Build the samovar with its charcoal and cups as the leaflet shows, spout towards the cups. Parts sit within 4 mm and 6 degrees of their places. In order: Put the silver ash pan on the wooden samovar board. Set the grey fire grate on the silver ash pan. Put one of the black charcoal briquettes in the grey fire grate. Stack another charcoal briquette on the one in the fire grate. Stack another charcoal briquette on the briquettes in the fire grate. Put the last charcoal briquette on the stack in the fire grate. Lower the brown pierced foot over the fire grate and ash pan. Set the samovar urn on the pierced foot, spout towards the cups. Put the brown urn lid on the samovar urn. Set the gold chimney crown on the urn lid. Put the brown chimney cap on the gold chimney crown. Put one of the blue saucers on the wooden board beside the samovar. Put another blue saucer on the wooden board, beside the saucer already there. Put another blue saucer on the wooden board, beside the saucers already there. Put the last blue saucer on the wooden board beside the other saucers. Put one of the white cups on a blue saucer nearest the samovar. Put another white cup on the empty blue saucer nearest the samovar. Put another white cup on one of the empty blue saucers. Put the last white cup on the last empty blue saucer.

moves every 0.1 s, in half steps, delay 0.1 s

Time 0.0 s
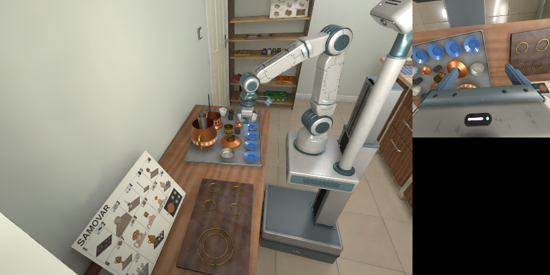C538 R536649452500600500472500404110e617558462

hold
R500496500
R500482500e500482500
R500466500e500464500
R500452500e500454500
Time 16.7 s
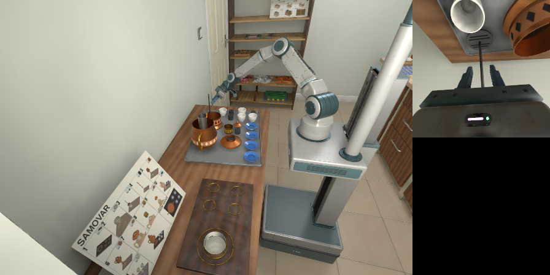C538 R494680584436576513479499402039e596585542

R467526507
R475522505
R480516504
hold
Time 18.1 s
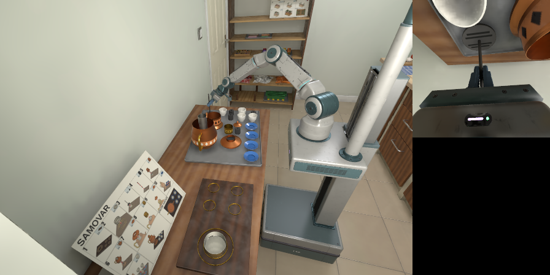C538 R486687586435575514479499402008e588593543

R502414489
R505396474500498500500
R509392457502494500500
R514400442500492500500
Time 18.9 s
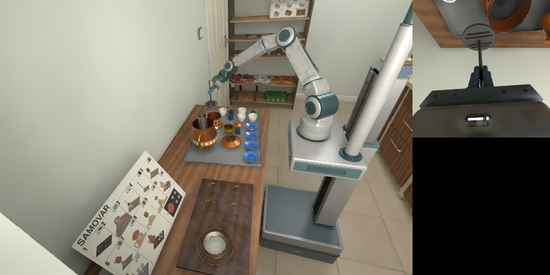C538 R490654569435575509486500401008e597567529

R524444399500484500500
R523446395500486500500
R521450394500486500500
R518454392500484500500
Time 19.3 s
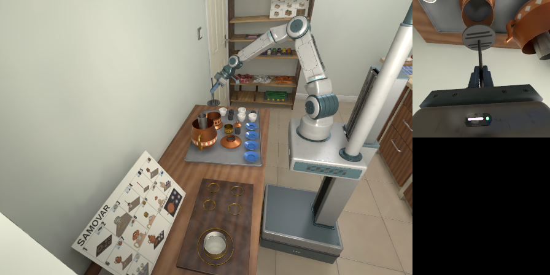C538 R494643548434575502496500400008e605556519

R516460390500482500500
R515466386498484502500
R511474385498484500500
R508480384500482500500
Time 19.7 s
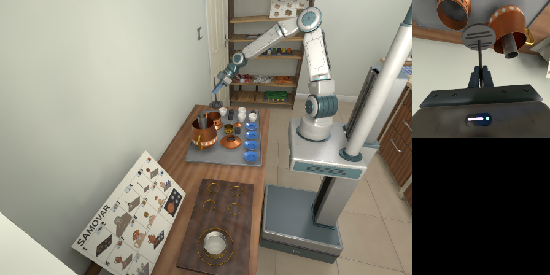C538 R498634525434575495507500400008e612548508

R504486383500480500500
R502492383500482500500
R500498382500482500500
R497506380500482500500
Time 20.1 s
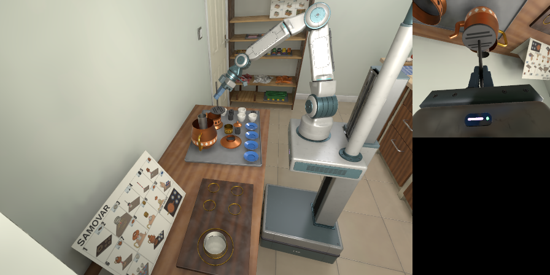C538 R499632501436575487520499402008e613543500

R496512382500480500500
R494518385500480500500
R490520386500482500500
R490522384498482500500
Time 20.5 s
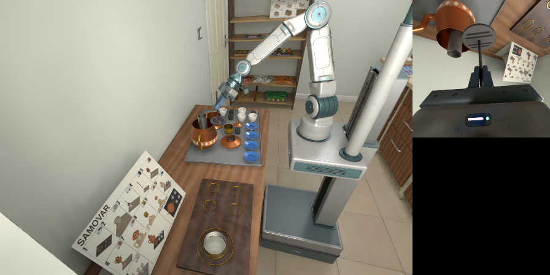C538 R498634476438575478533500406008e609542495

R490520386498482500500
R493522387500482500500
R493522387500482500500
R492522385500482500500
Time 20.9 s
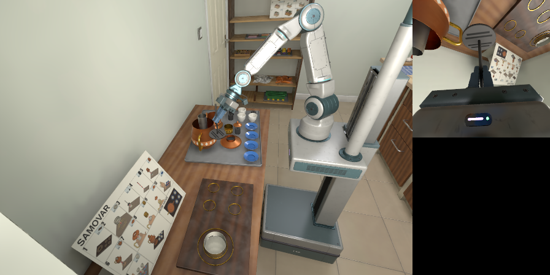C538 R496639453441575470545499411008e599543490

R491520388500482500500
R492520385500482500500
R492522385500482500500
R492522385500482500500
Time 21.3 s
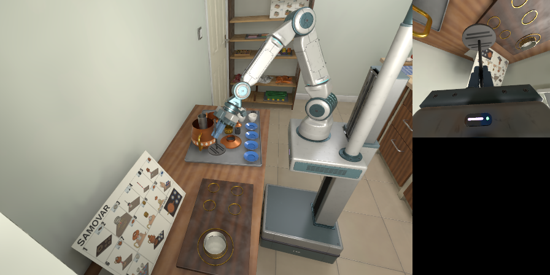C538 R495644429446575463556499417008e588544482

R492520385500482500500
R492520385500480500500
R493520387500480500500
R493520387500482500500
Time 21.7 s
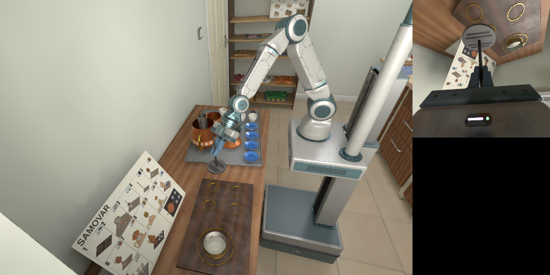C538 R493649404451576456567499426008e576548470

R493520387498482502500
R492522385498482502500
R493522387500482500500
R493520387500482500500
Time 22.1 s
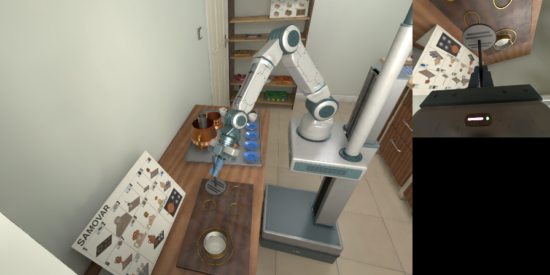C538 R491654381457575450576500435008e566555457

R493520387500482500500
R493520389500482500500
R493520389498482500500
R494522393498484500500
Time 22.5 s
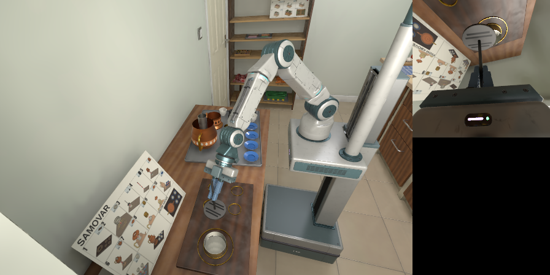C538 R489659357465576445584500446008e558564443

R494532413500486500500
R496540440500490500500
R498540472
R498530492
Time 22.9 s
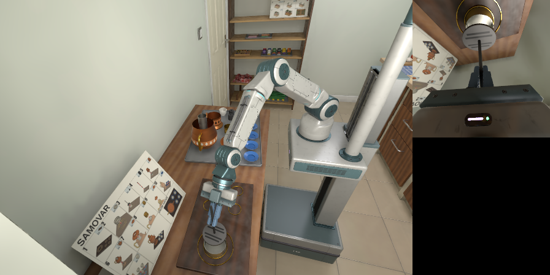C538 R488667338471576442589500455008e552576432

R500514502
hold
hold
hold
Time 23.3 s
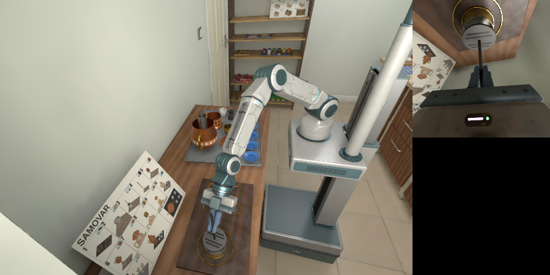C538 R488671337471576441589499455008e550579430

R500498502
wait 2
R500514502
R500530502
R500532502
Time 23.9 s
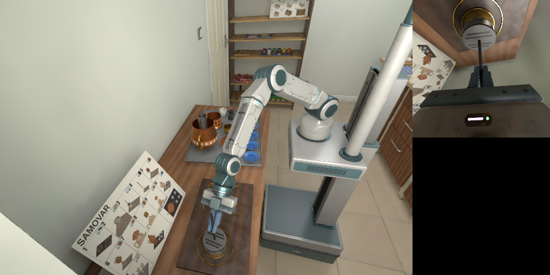C538 R488673337471576441589499455008e550579430

R500522502
R502510502
hold
hold
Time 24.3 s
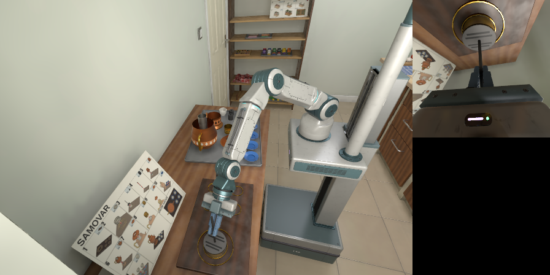C538 R488678337471575441589499455008e548582430

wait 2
R500500500500498500532
hold
R500502502500500500500
hold
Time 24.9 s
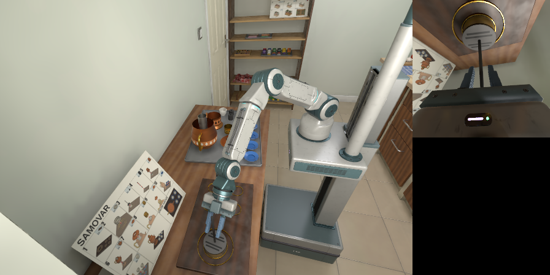C538 R488677337471575441590500456040e548582430

hold
hold
R510484516
R518466537
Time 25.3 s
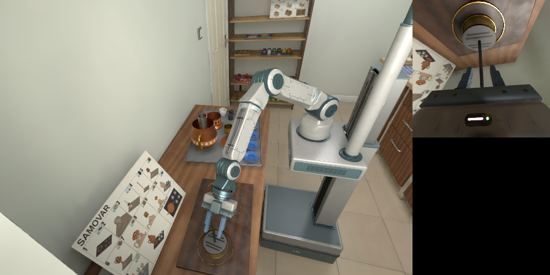C538 R488678337471575441589500455040e548582430

R528450564500502500500
R532448583500504500500
R533456599500508500500
R531468608500512500500
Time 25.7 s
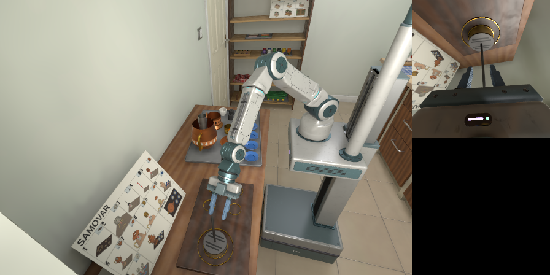C538 R494668351469575442588500453040e552571440

R528484613500516498500
R524498614500518498500
R520506616500520500500
R518510617500520500500
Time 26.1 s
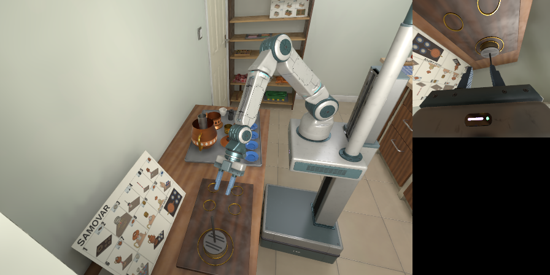C538 R499665375463575445582499443040e560560455

R519512619502520500500
R519512619502520498500
R518510617500522498500
R518512617500522500508e526488566
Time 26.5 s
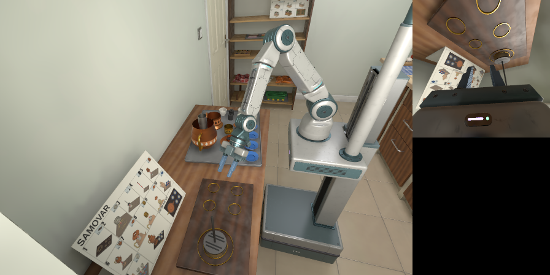C538 R503667399455575452573499432040e566555468

R518512617502520500500
R521512618502520500500
R520510616500520500500
R520512616500522500500
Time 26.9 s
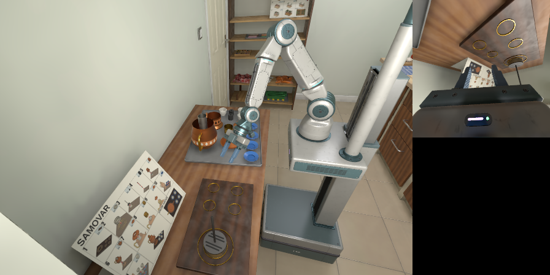C538 R507670424448576459562500421048e572553481

R518512617500522498500
R519512619500520500500
R521512618500520500500
R521510618502520500500
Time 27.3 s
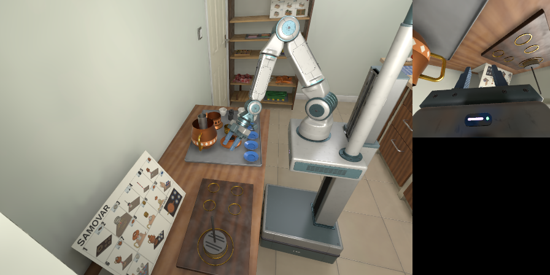C538 R511672448443575467549499413048e579552494

R520510616502522498500
R519512619500522500500
R521512618500522500500
R521512618500520500500
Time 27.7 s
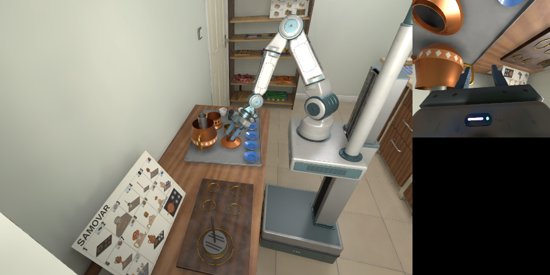C538 R515674473439576476535499406048e589553506

R521510618502520500500
R521512618500522500500e554518554
R521510618500522498500e555520550
R521510618500522500500
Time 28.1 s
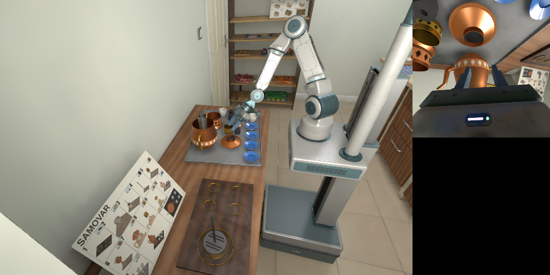C538 R520677497436576486521499402048e600556518

R523510618502520500500
R523512618502520500500
R521510618500522500500
R521510618500522500500
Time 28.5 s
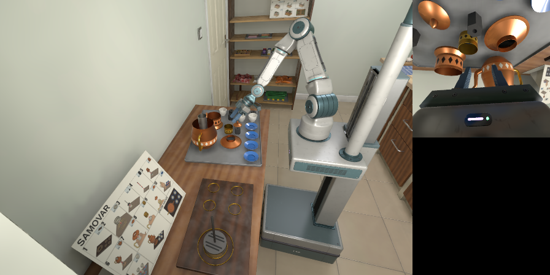C538 R524679522435576496506500400048e611561527

R521510618500522500500
R523510618500520498500
R523512618500520498500
R522512614502520500500
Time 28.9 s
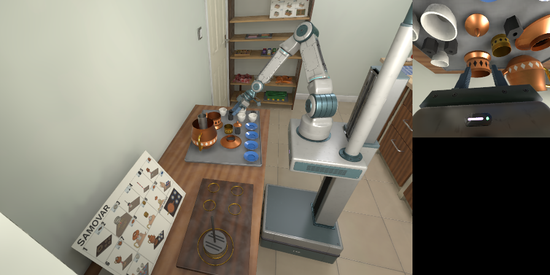C538 R528681546436576505491499400048e620567534

R512522596502518500500
R503534571500514500500
R494538538500508500500
R493532514
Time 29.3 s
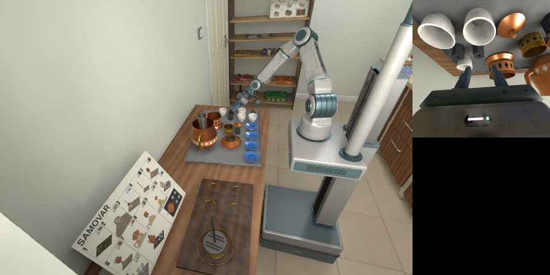C538 R530687565437577512480499402048e623574540

R492516502
R498506498
hold
hold
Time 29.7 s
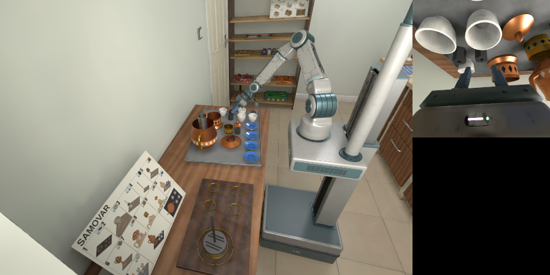C538 R529690565437576513480499402048e621577542

hold
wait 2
R492518502500498500500
R484538501500496500500
R480550502500496500500
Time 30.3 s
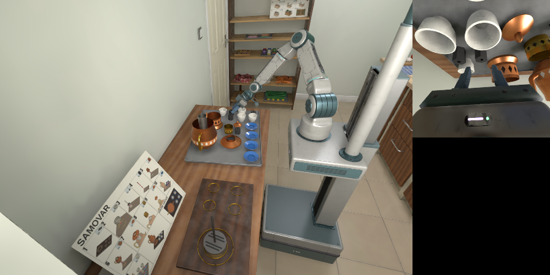C538 R529691565437576513480500402048e620578542

R482548502
R486540503
R488530502
R495516503500500500500
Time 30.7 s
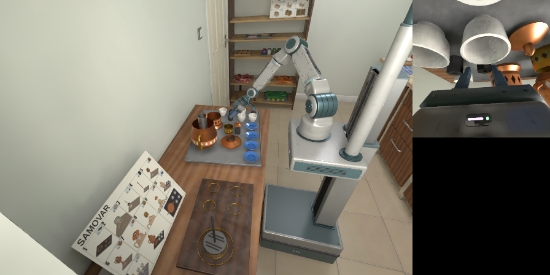C538 R525701565436576511482499402048e615586546

hold
hold
R500500500500500500460
R500500500500500500460
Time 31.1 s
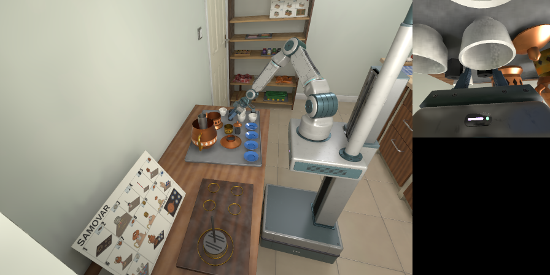C538 R524703566436576511482499402048e614587547

R500500500500500500468
hold
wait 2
R500474498
R499446494
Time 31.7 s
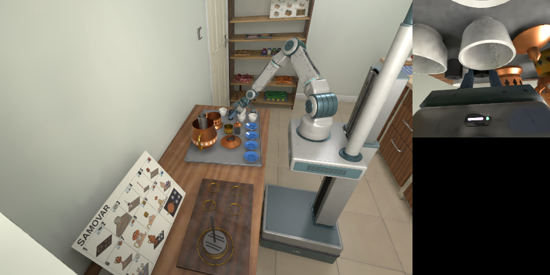C538 R524703566436576511482499402031e614587547

R497422476500496500500
R492416453500494500500
R486430423500490500500
R483450397500486500500
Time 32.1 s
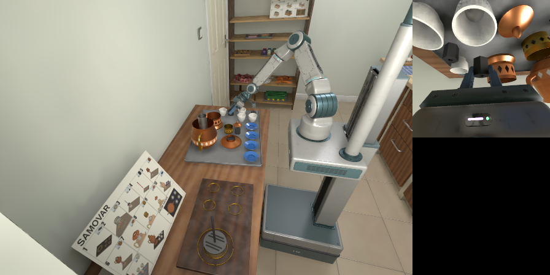C538 R524689561436576510484499401031e617577541

R480468386500486500500
R480472386500486500500
R480474386500484500500
R480474386500484500500
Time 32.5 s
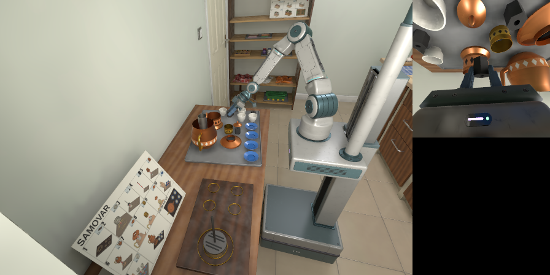C538 R520680539436576504493500400031e610565531

R480476384498484500500
R480476384498486500500
R480474386500486500500
R480474386500484500500
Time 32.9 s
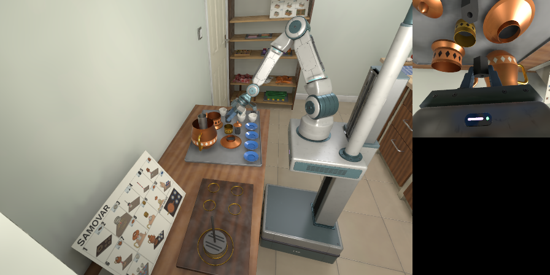C538 R516675515435576497504499400031e603557520

R480474384500484500500
R482474385500486500500
R482474383500486500500
R482474383500484500500
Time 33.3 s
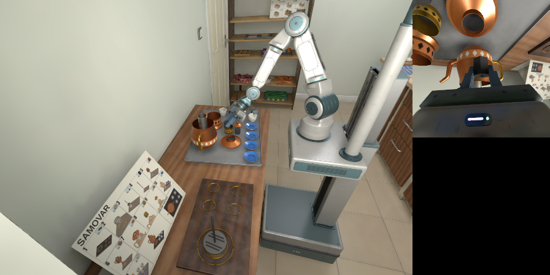C538 R512670491436576490515500401031e596550506

R480474386500484500500
R480474386498486500500
R480474384498486500500
R482474385500484500500
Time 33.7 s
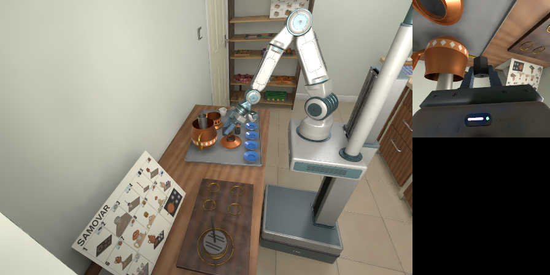C538 R508664467438576484525500403031e591546491

R482474385500484500500
R482474385500486500500
R482474385500486500500
R482474385500484500500
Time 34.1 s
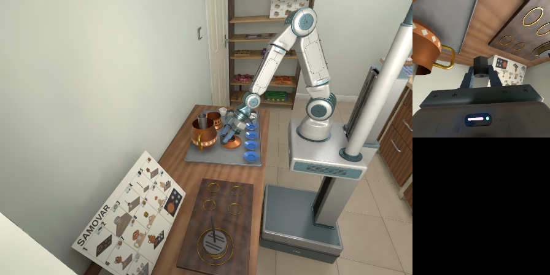C538 R504659443440577477535500406031e588543477

R482474385500484500500
R482474385498486500500
R482472383498486500500
R482474385500486500500
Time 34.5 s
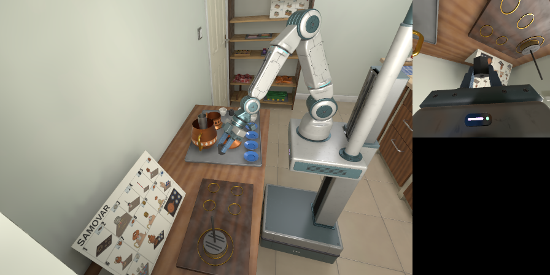C538 R501654419443577471545499411031e586543464

R482474385500484500500
R484474385500484502500
R482474385500486502500
R484472385500486500500
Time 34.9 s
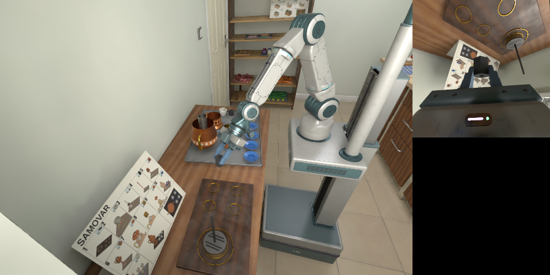C538 R497649395446577465554500416031e585544450

R484474385500486500500
R482474387498486500500e489522439
R482474385498484500500
R482474385500484500500
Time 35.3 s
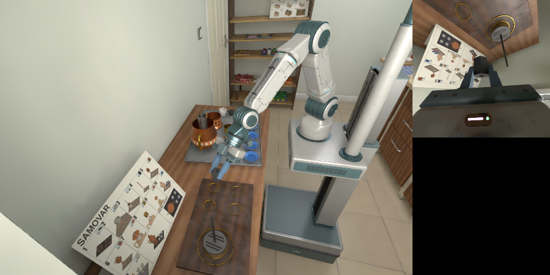C538 R493643371450577460562500422031e583548436

R482474387500486500500
R485476391500486502500
R487494409498488502500
R490514433498492500500
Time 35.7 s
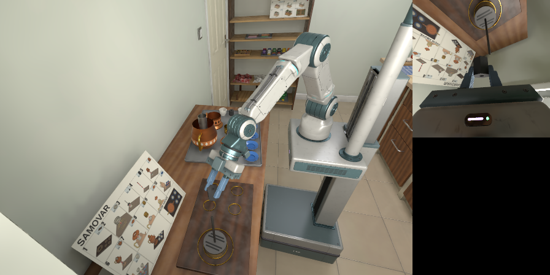C538 R490638348455577455570500429031e579556424

R493526465498496500500
R498528488
R500518502
hold
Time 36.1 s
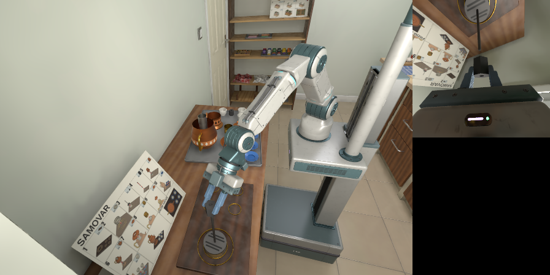C538 R488643338456576453573500432031e575561419

R502500502
hold
hold
hold
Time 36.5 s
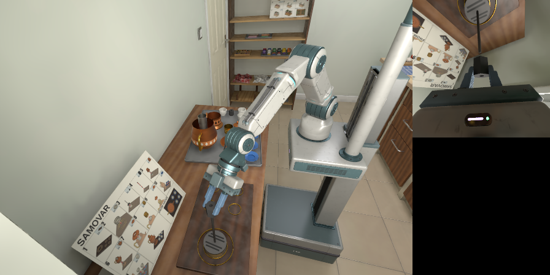C538 R488644339456576453573500432031e575561419

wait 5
R498510500
R498522500
R498528500
R500524502
R500520502
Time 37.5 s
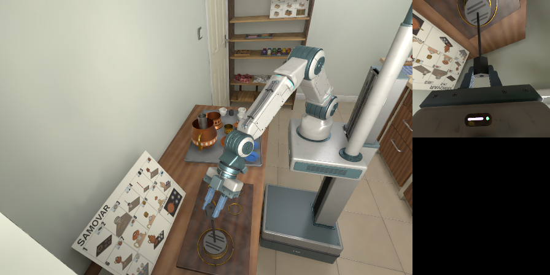C538 R488647339456576453573500432031e573563418

R500516500
R500510500
hold
hold
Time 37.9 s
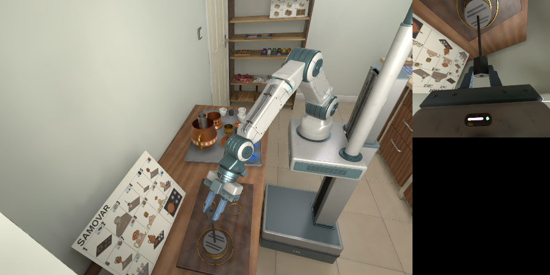C538 R488651339456576453573500432031e572564418

hold
R500518500
R500538500
R500558500
